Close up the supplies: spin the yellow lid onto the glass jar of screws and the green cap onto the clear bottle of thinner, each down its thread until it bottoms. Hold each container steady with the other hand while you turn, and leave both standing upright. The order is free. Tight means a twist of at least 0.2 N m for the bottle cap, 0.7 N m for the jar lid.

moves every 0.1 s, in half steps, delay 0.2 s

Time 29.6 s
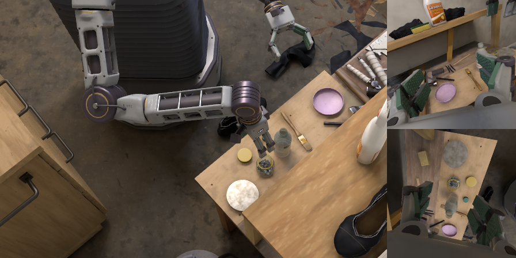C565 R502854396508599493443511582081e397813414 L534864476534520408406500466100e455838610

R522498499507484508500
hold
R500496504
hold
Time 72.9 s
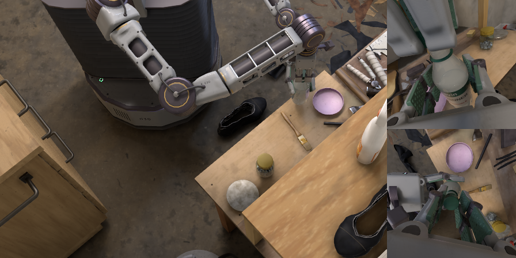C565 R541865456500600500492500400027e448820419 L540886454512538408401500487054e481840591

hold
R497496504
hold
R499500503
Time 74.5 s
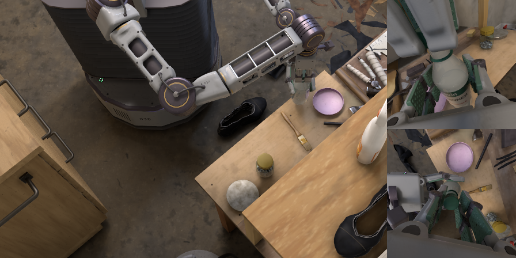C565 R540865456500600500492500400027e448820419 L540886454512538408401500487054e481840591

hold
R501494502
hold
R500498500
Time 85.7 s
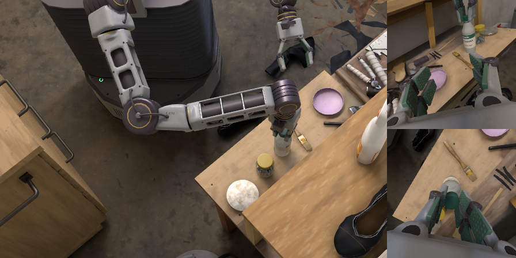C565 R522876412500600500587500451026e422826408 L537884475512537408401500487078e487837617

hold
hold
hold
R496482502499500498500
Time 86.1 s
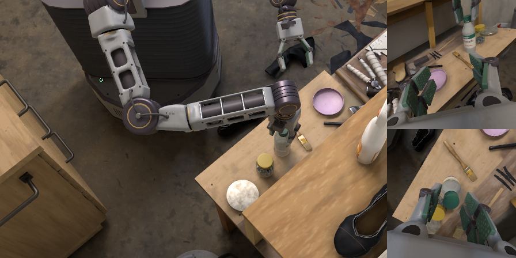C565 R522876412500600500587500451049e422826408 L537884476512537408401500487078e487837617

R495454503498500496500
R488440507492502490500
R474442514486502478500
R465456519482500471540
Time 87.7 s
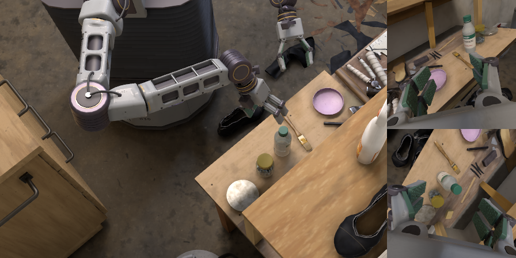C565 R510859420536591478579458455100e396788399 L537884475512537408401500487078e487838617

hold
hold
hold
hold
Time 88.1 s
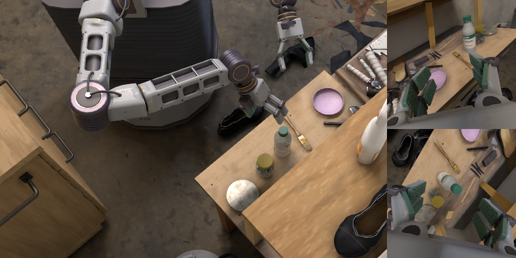C565 R510859419536591478579458455100e396788399 L537884475512537408401500487078e487838617

hold
hold
hold
hold
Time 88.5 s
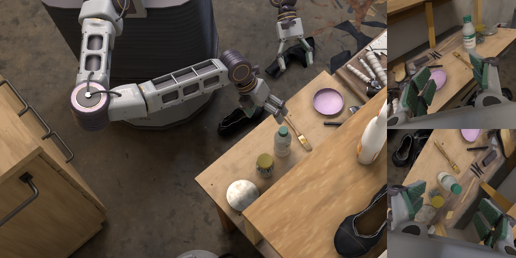C565 R510859419536591478579458455100e396788399 L537884475512537408401500487078e487838617

done
